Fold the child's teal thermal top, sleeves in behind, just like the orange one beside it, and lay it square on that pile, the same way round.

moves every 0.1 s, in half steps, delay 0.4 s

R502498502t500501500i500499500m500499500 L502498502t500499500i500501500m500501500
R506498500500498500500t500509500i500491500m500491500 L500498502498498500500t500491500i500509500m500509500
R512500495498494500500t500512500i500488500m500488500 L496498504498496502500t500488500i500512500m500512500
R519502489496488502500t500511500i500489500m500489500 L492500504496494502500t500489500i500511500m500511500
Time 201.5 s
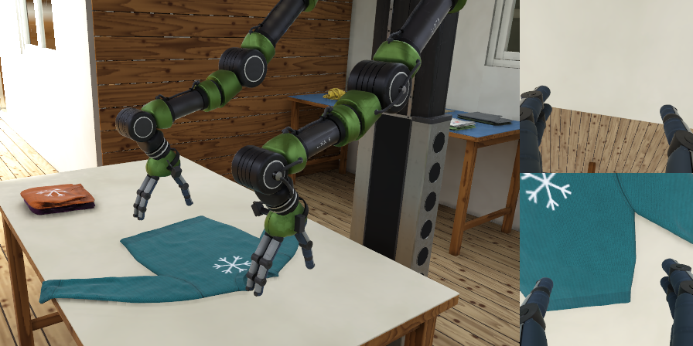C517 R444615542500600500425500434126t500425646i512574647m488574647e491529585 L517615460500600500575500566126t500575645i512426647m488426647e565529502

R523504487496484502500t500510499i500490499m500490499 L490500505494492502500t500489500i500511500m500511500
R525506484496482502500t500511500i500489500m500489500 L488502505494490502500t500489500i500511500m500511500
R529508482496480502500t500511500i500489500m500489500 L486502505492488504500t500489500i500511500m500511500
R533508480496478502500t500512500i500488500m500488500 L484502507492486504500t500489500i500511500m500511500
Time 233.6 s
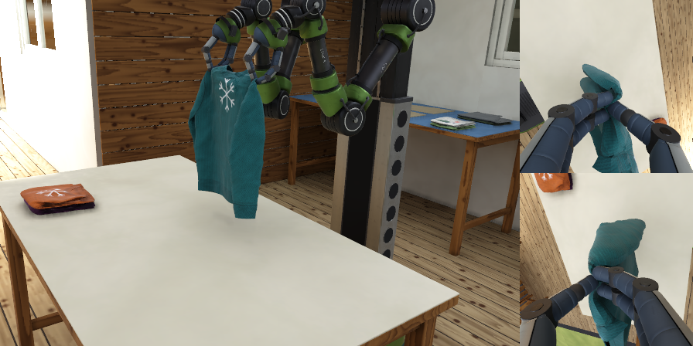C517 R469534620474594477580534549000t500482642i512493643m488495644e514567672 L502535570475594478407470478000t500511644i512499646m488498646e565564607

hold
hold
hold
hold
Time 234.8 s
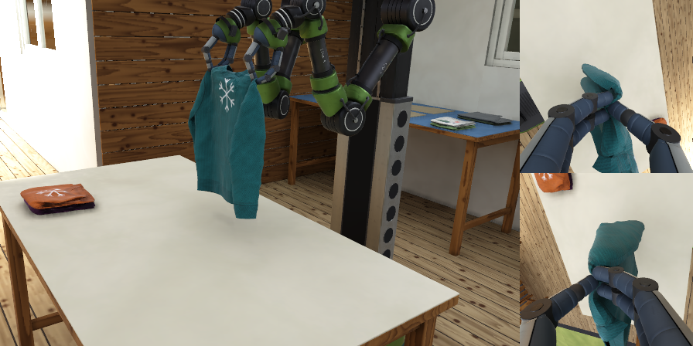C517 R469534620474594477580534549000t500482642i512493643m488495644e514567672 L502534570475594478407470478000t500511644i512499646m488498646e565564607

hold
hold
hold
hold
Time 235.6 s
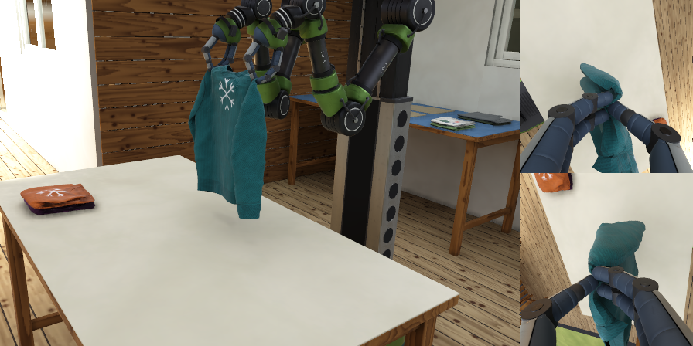C517 R469534620474594477580534549000t500482642i512493643m488495644e514567672 L502534570475594478407470478000t500511644i512499646m488498646e565564607

hold
hold
hold
hold
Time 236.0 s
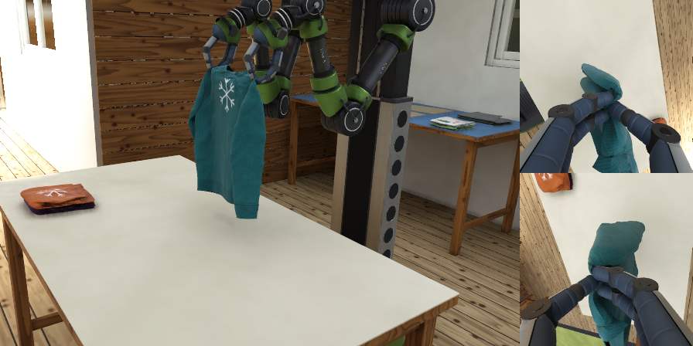C517 R469534620474594477580534549000t500482642i512493643m488495644e514567672 L502534570475594478407470478000t500511644i512499646m488498646e565564607

hold
hold
hold
hold
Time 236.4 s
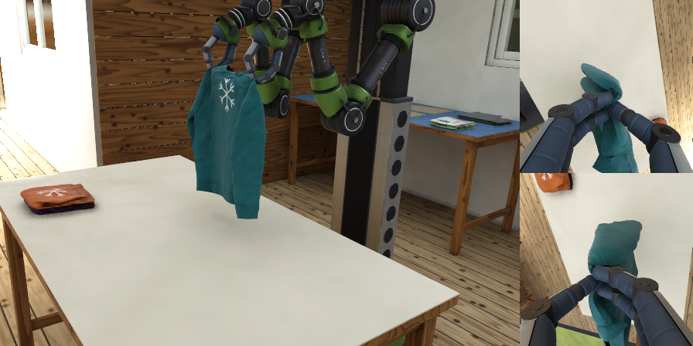C517 R469534620474594477580534549000t500482642i512493643m488495644e514567672 L502534570475594478407470478000t500511644i512499646m488498646e565564607

R508502505 L508502505
R517504511 L517504511
R523508515 L525508516
R527508516 L529508518
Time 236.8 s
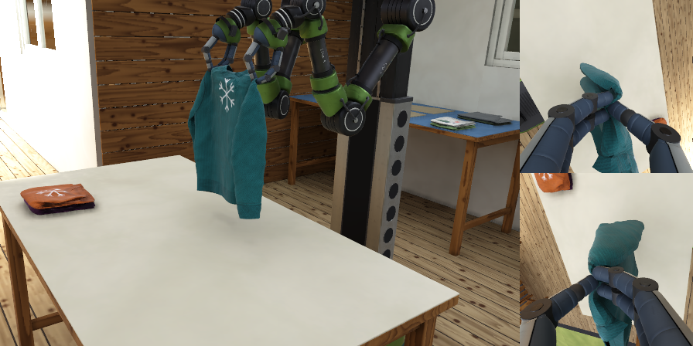C517 R469534620474594477580534549000t500482642i512493643m488495644e514567672 L502534570475594478407470478000t500511644i512499646m488498646e565564607

R529510518502500498500 L531510518502500498500
R531512518 L531512518
R531514518 L533514518
R531516516502500498500 L533516520502498498500
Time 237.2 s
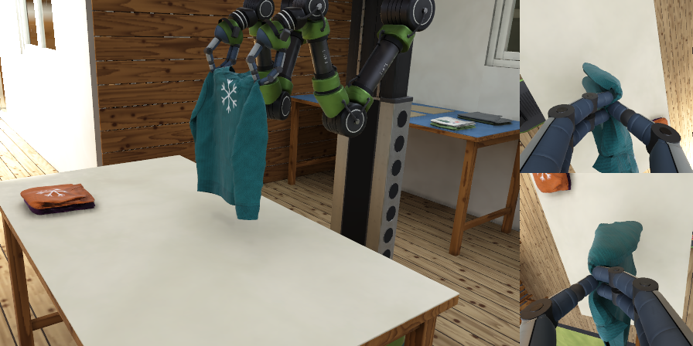C517 R472535622474594477580534549000t500482642i512493643m488495644e516568674 L505536572475594478407470478000t500511644i512499646m488498646e567566608

R531516516 L533516520
R531518516502500498500 L533518520
R529520516 L533518520
R527522516502500498500 L531520518502500498500
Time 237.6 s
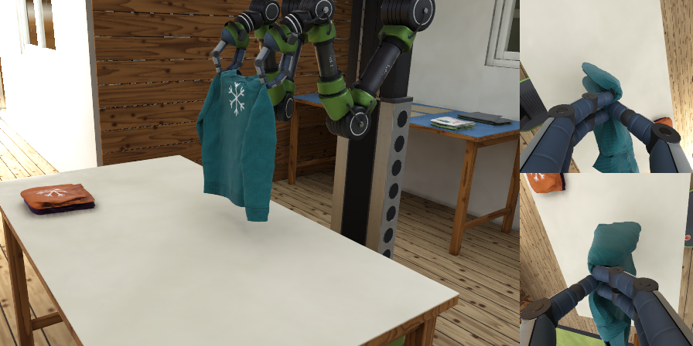C517 R477538625475594477581533549000t500482642i512493643m488495644e519570676 L510538575476595478407471478000t500511644i512499646m488498646e571569610

R525524514 L529522516
R521526513502500498500 L525526514502498498500
R519526509502500498500 L521526513502498498500
R516528507504500498500 L519528509
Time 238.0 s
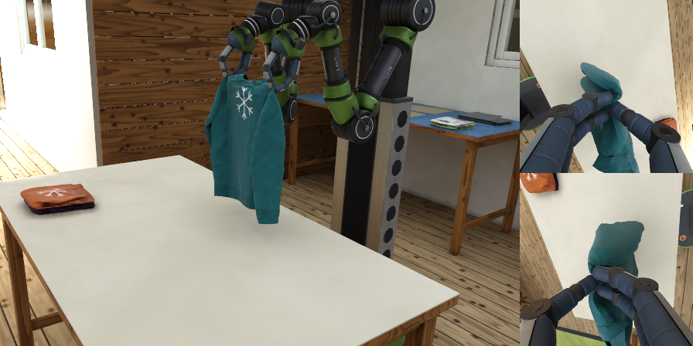C517 R482541627476595478581532549000t500482642i512493643m488495644e523573680 L515542578476595479407471477000t500511644i512499646m488498646e576572613

R510530505 L512528507502500498500
R506532504504500498500 L508530503502500498500
R498534498504500496500 L502534498504498496500
R492534493504500496500 L496536494504498496500
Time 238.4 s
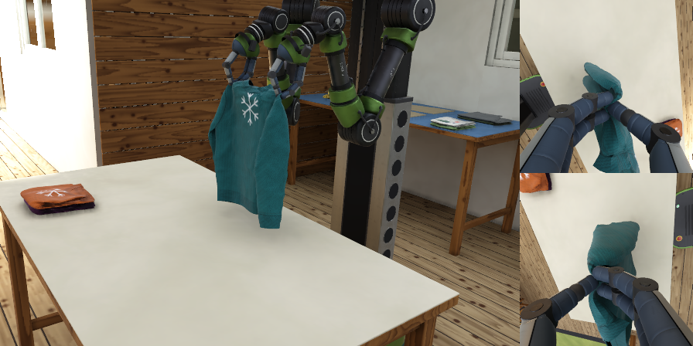C517 R485546628478595479581530550000t500482642i512493643m488495644e526575685 L519546580478595480407473476000t500511644i512499646m488498646e581574616

R483538485504500496500 L489538489506498496500
R477538481504500496500 L485540487506498496500
R475540478504500494500 L481540483506498496500
R473542478504500494500 L479540481504498496500
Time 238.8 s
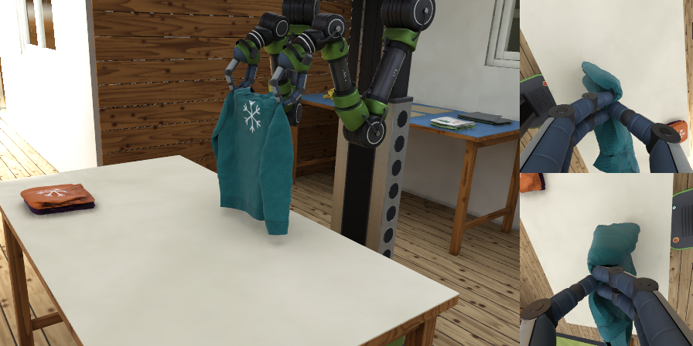C517 R485552628479596482582527550000t500482642i512493643m488495644e527577689 L519552579480596481406475475000t500511644i512499646m488498646e585576618

R470542476504500494500 L477542479504498496500
R468542476506498496500 L475542478504500496500
R466542474506498496500 L470542476506500494500
R464542472506498496500 L466542474506500494500
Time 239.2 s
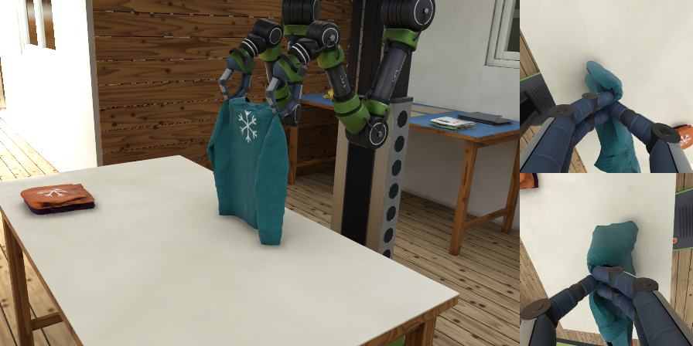C517 R482558625482597484583524551000t500482642i512493643m488495644e527577690 L517558577482597484406478473000t500511644i512499646m488498646e586577619

R460544470504498496500 L462544472506500494500
R458544469504498496500 L458544469504500496500
R456544469504498496500 L456544469504500496500
R456542469506498496500 L454542467504500496500
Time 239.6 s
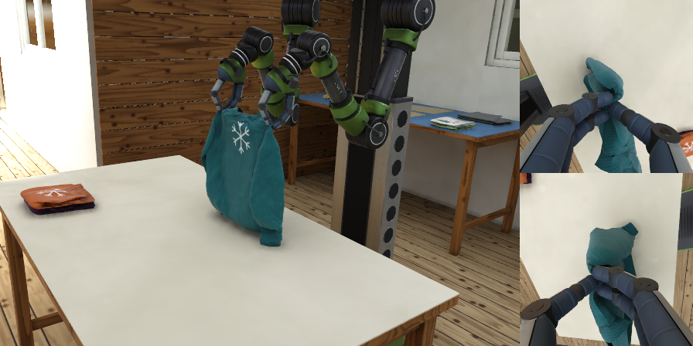C517 R475566620486598488583518552000t500482642i512493643m488495644e524577690 L511566572486598488405483472000t500511644i512499646m488498646e586576618

R456542469504498496500 L454542467504500496500
R456542469504498496500 L454542467504500496500
R456544469504498496500 L456542467504500496500
R458542469504498496500 L458542469504500496500
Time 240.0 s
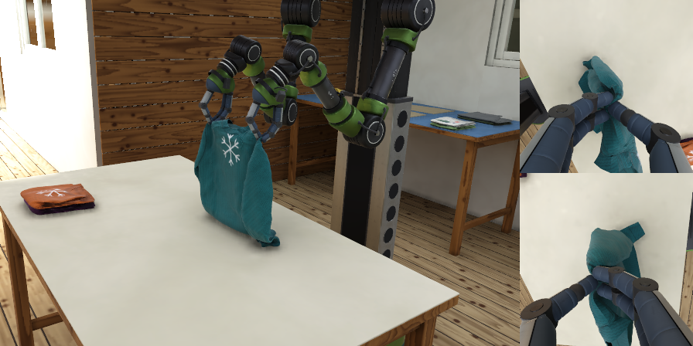C517 R469573615489599490583515554000t500482642i512493643m488495644e522576688 L505573568489599490405487472000t500511644i512499646m488498646e583575616

R458540471504500496500 L460540468504500496500
R460540472 L462540470
R462538472502500498500 L462538472502500498500
R464538474 L462538474
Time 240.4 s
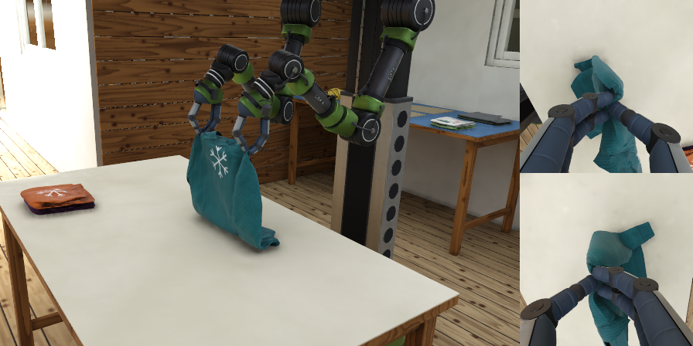C517 R460582609492599493583510555000t500482642i512493643m488495644e518574685 L496582561493599493405491472000t500511644i512499646m488498646e578572612

R464536474502500498500 L464536474502500500500
R466536474 L466536474
R466534474 L466534474500500500500
R468532476500500500500 L468534476500500498500
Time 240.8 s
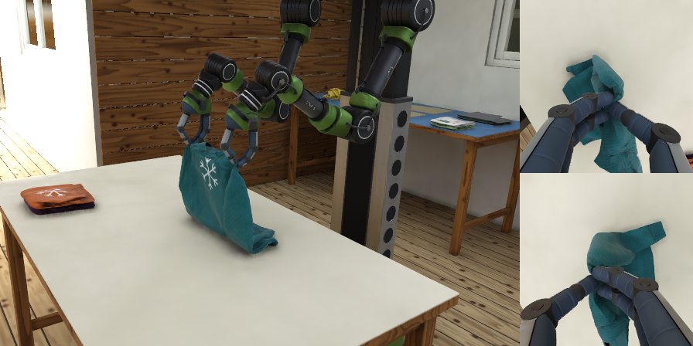C517 R453589604494600495583507555000t500482642i512493643m488495644e514572681 L489589556495600495404494472000t500511644i512499646m488498646e574570609

R469532478 L468530476
R469528480500500500500 L471530478
R471528480 L471528480502500500500
R473526480500500498500 L475526480
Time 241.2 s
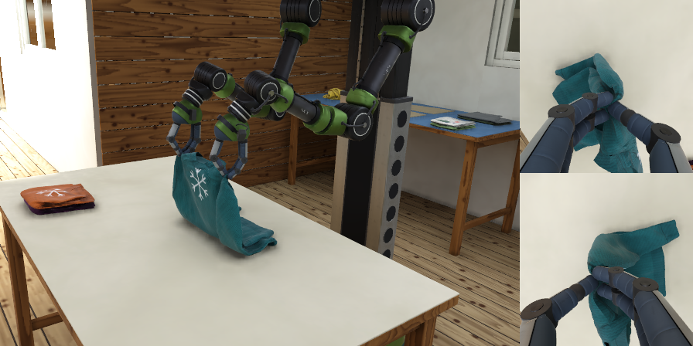C517 R448594600495600496583506555000t500482642i512493643m488495644e512570679 L484594552495600496404494472000t500511644i512499646m488498646e571568607

R477526481 L475524482
R477524481 L477524481
R479522483502500500500 L479522485500500500500
R479520485 L481520487
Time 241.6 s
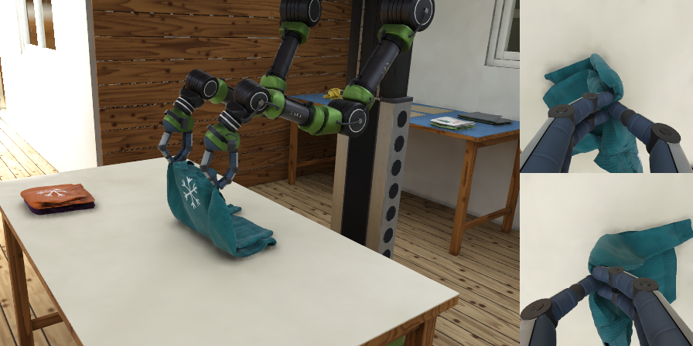C517 R443600596496600496583506556000t500482642i512493643m488495644e509567676 L478600548496600497404496472000t500511644i512499646m488498646e567564604

R481516487 L483518487
R483516489500500500500 L483514487500500500500
R485514491 L485514489
R487512491 L487510491
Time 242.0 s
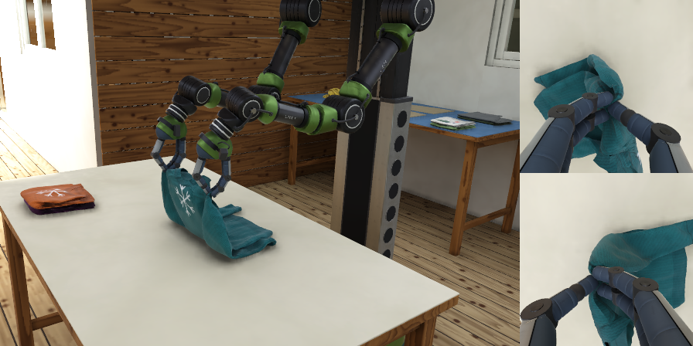C517 R438604592497600497583504556000t500482642i512493643m488495644e506564673 L474604545497600497404496472000t500511644i512499646m488498646e564561601

L492508495
R498502498500500500500
L500498500500498500500
hold
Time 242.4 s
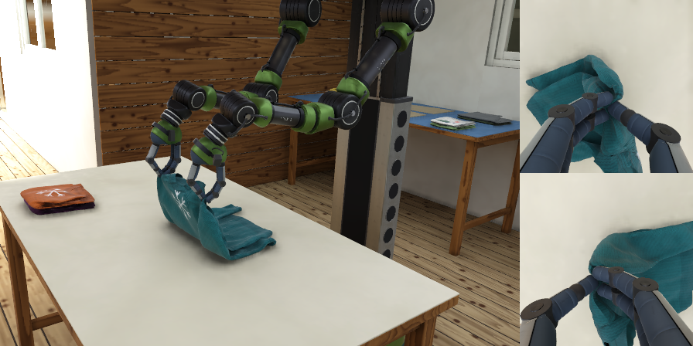C517 R435607590497600498583504556000t500482642i512493643m488495644e503561670 L471607542497600497404496472000t500511644i512499646m488498646e560557599

hold
R500498502
L502498502
hold
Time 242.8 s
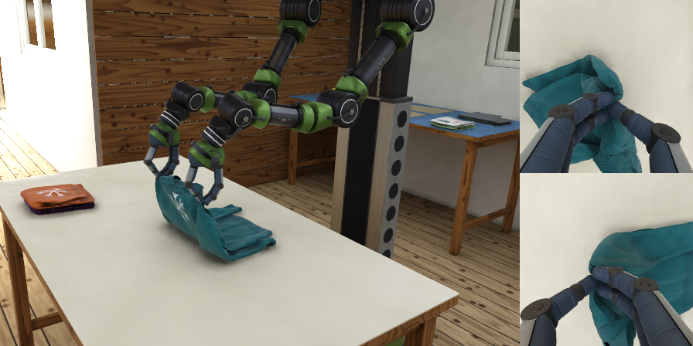C517 R435608589497600498583504556000t500482642i512493643m488495644e503561670 L470608542497600497404497471000t500511644i512499646m488498646e560557598

hold
R504498504 L504498504 B501500500
R506498506 L506498506 B502500500
R508498507 L506498508 B503500500
R508498507 L508498507 B504500500
R511498509 L511498509 B505500500
R511498511 L513498511 B506500500
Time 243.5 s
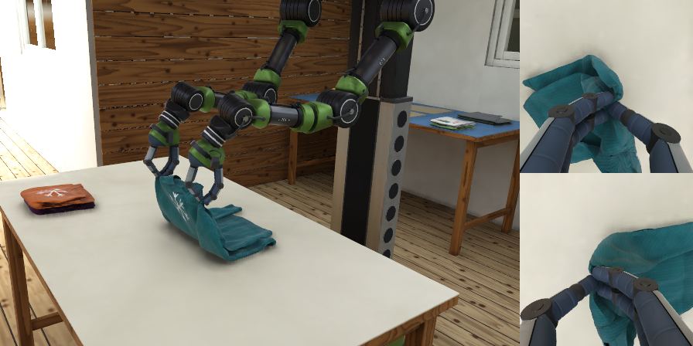C517 R434608589497600498583504556000t500482642i512493643m488495644e503561670 L470608542497600497404497471000t500511644i512499646m488498646e559557598

R513498513 L515500513 B507500500
R515498515 L517498515 B508500500
R519498517 L519498517 B509500500
R521500519 L519498519 B510500500
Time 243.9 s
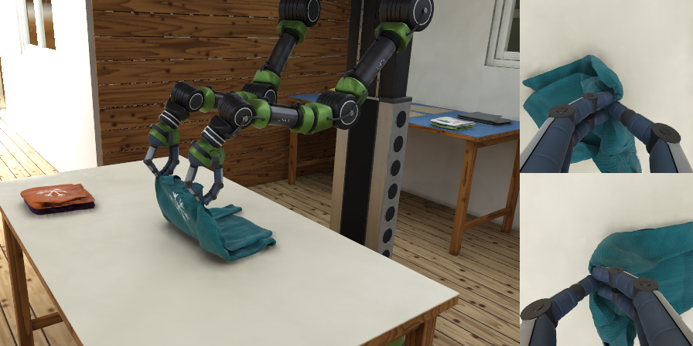C517 R434608589497600498583504556000t500482642i512493643m488495644e502562670 L470608542497600497404496471000t500511644i512499646m488498646e559559598

R521500521 L521500521 B511500500
R521498521 L523498521 B512500500
R523498523 L525500522 B512500500
R526498524 L525498522 B513500500
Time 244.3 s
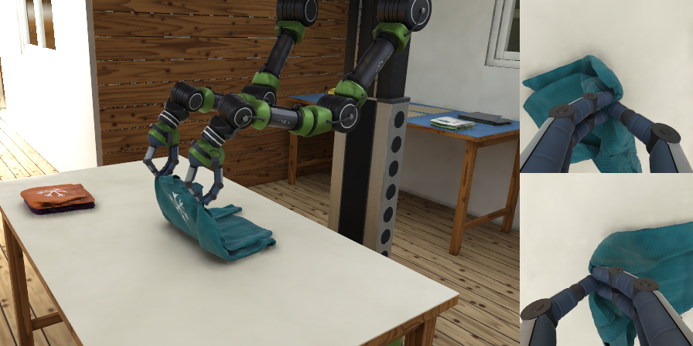C517 R434608589497600498583504556000t500482642i512493643m488495644e502565670 L470608542497600497404497471000t500511644i512499646m488498646e559561598

R528498526 L528498526 B514500501
R530498526 L528498526 B514500501
R530500526 L530500526 B515500500
R532498528 L532498528 B515500500
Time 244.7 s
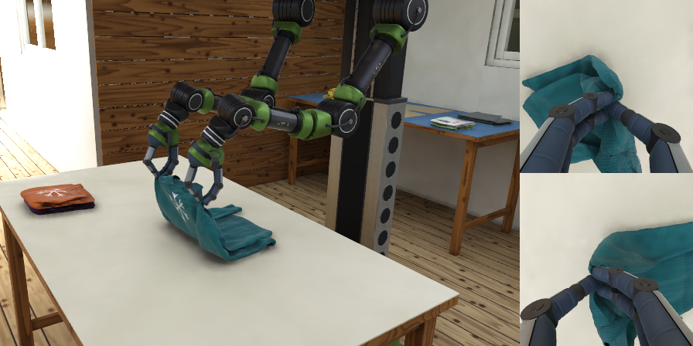C517 R434608589497600498583504556000t500482642i512493643m488495644e501568670 L470608542497600497404496471000t500511644i512499646m488498646e559565597

R532498530 L532498528 B516500500
R532498530 L532498530 B516500500
R532500532 L532498530 B517500500
R532500530 L534500532 B517500500
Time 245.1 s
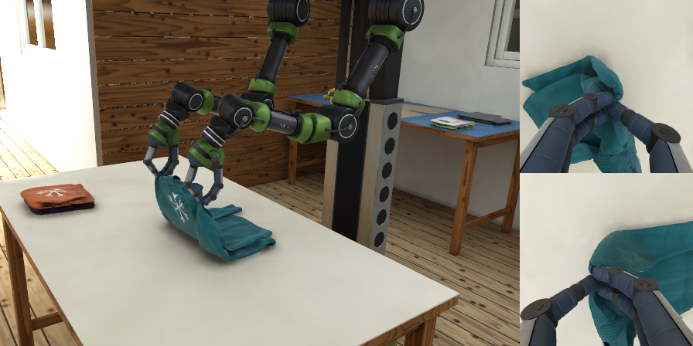C517 R434608589497600497583504556000t500482642i512493643m488495644e499571669 L470608541497600497404496471000t500511644i512499646m488498646e559568596

R532498530 L534498532 B517500500
R534498532 L534498532 B517500500
R534498532 L534498532 B518500500
R536500534 L534498532 B518500500
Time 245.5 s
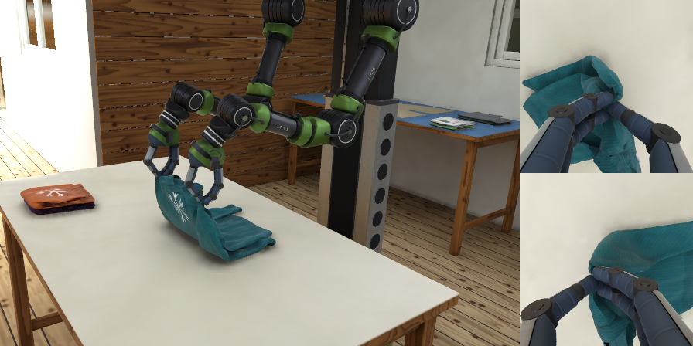C517 R434608589497600497583504556000t500482642i512493643m488495644e499573669 L470608541497600497404496471000t500511644i512499646m488498646e559571596

R534498532 L534500532 B517500501
R534500532 L534500532 B517500501
R534498532 L536498532 B517500500
R534498532 L536498532 B517500500
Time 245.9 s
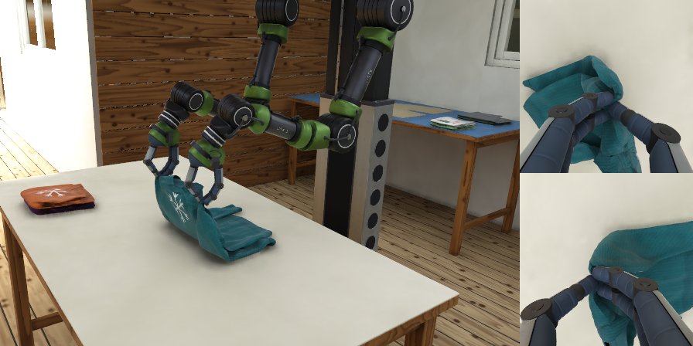C517 R434608589497600497583504556000t500482642i512493643m488495644e497576669 L470608541497600497404496471000t500511644i512499646m488498646e558574594

R534498532 L534498530 B517500500
R532498530 L532498530 B517500500
R532500530 L532500528 B516500500
R532500528 L532500528 B515500500
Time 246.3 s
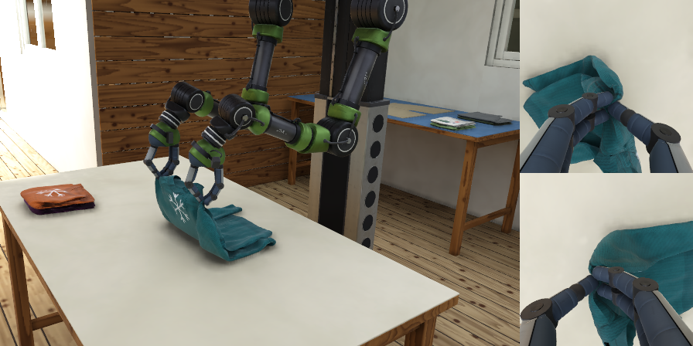C517 R435608589497600497583504556000t500482642i512493643m488495644e496578670 L470608542497600497405496471000t500511644i512499646m488498646e559577594

R532498528 L532498528 B515500500
R530498528 L530498528 B515500500
R528498526 L528498526 B514500500
R526500524 L526498524 B513500500
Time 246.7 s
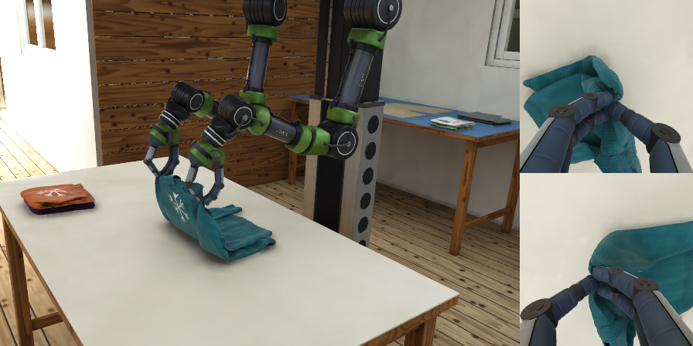C517 R434608589497600498583504556000t500482642i512493643m488495644e494580670 L470608541497600497405496470000t500511644i512499646m488498646e559579592

R526500524 L526500524 B513500500
R523498523 L523498523 B512500500
R523498521 L523500521 B511500500
R521498519 L521498519 B510500501
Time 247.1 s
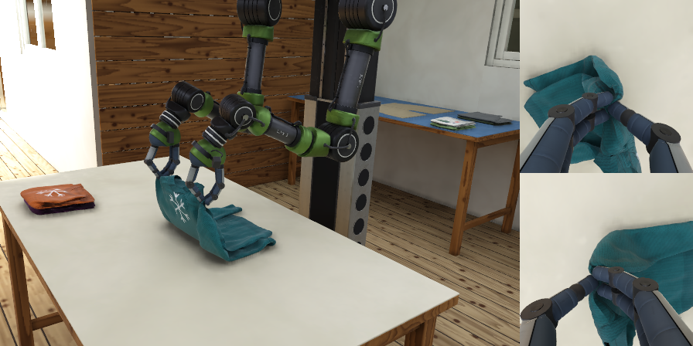C517 R435608589497600497583504556000t500482642i512493643m488495644e493581671 L471608542497600497405496470000t500511644i512499646m488498646e559580591

R521500519 L521498519 B509500501
R517498517 L519498517 B508500500
R515498515 L517498515 B507500500
R513498513 L515498513 B507500500
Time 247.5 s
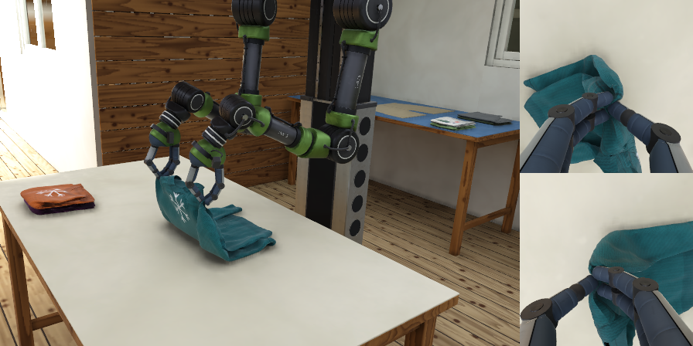C517 R435608589497600498583504556000t500482642i512493643m488495644e491582671 L471608542497600497405496471000t500511644i512499646m488498646e559581591

R513500511 L513500511 B506500500
R511498509 L511500509 B505500500
R508500507 L508500507 B503500500
R506498508 L506498508 B502500500
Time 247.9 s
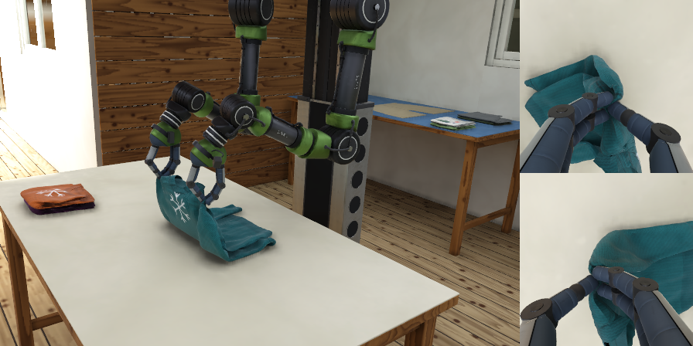C517 R435608589497600498583504556000t500482642i512493643m488495644e491582672 L471608542497600497405496470000t500511644i512499646m488498646e560582590

hold
R504498504
hold
hold
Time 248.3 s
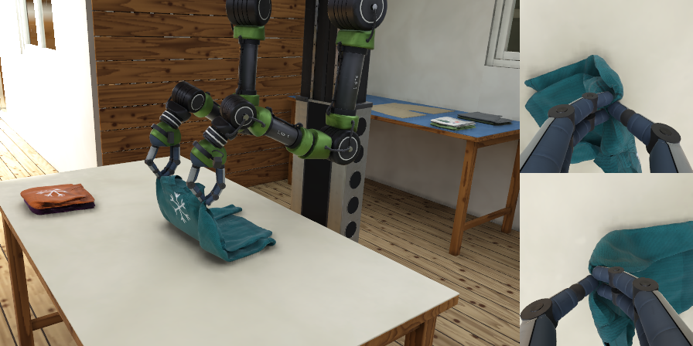C517 R435608589497600498583504556000t500482642i512493643m488495644e490582672 L471608542497600497405497470000t500511644i512499646m488498646e560582590

hold
hold
hold
hold
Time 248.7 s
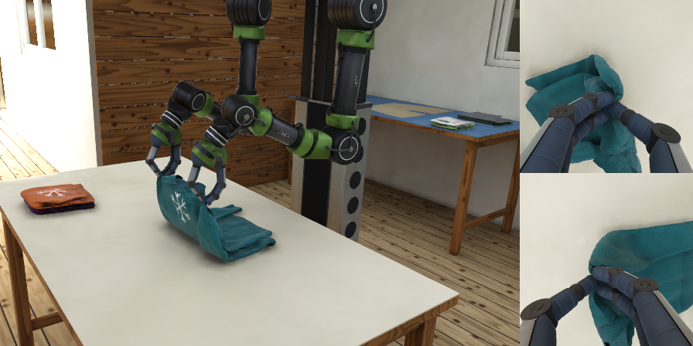C517 R436608590497600498583504556000t500482642i512493643m488495644e490582673 L471608542497600497405497470000t500511644i512499646m488498646e560582590

hold
R498504498 L498504498
R492508495502500498500 L492508495502500498500
R485514491 L487514491
R483518489502500498500 L483518487502502498500
R481522487502500498500 L481522485502502498500
R479524485502500498500 L479524483504502498500
R475526484504500496500 L477526481504502496500
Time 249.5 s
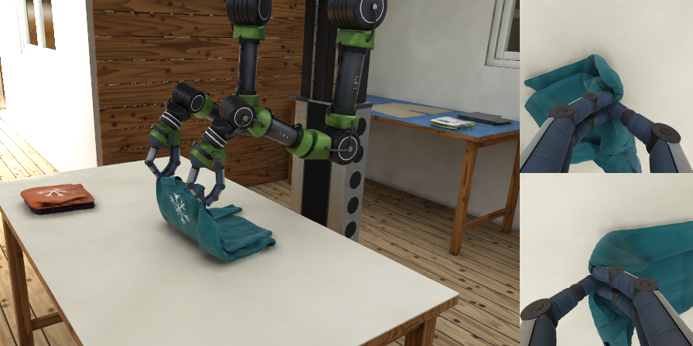C517 R435609589498600498583502556000t500482642i512493643m488495644e489582671 L470609542498600498405498470000t500511644i512499646m488498646e559582589

R473528482504500496500 L475526480504502496500
R471530480504500496500 L473530478504502496500
R471532480504500496500 L471532478504502496500
R471532478504502496500 L471534478506502496500
